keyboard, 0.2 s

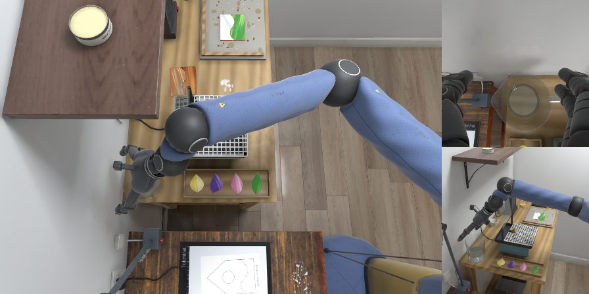R -268 835 120, -62 78 -6, 4 11 99, 141, tips 0 -83 177, 15 81 178, -15 81 178. Camera 1900, 0 97 25, 100 0 0

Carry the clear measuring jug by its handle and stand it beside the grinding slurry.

> a14 f12 w10 i2 e2 l3
